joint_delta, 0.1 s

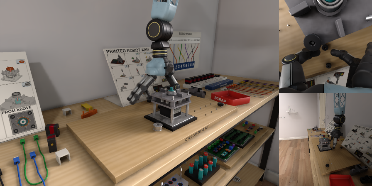R joints -24 70 2 99 7 15 -52, 590 280 59, -9 3 -100, 34 94 0, 30, tips 0 -28 158, 30 125 157, 0 25 160, -30 125 157. Torso joints 858. Camera 73 726 293, 80 -53 -29, -55 -83 -1

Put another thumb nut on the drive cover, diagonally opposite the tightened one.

R501521500485505493509501t500500500i500500500m500501500r500500500
